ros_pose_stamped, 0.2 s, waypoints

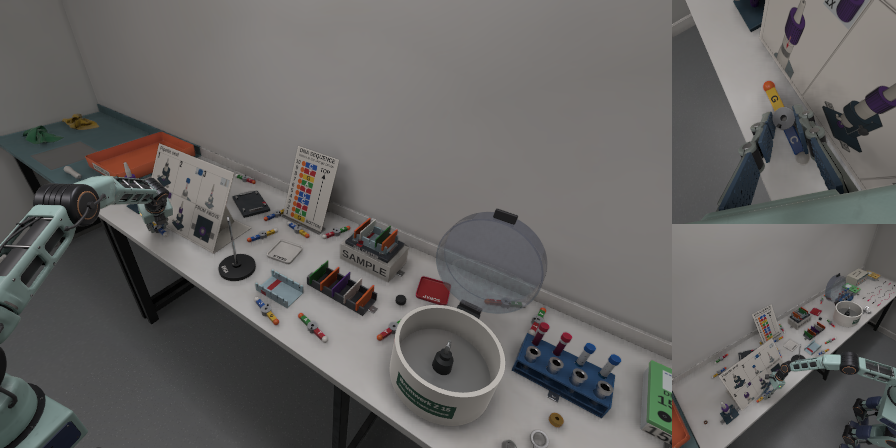R 735 378 864, 29 50 -81, 88 -48 1, 28. Base. Camera -31 -660 1687, 75 31 -58, 39 -92 2
pose: {position: {x: 0.7351, y: 0.3779, z: 0.8637}, orientation: {x: -0.820, y: -0.485, z: -0.264, w: 0.152}}
gripper: {position: 0.0285}
base: {forward: 0.0000, left: 0.0000, turn_left: 0.000}

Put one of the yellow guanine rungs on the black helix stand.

pose: {position: {x: 0.7309, y: 0.3485, z: 0.8947}, orientation: {x: -0.825, y: -0.478, z: -0.261, w: 0.149}}
gripper: {position: 0.0188}
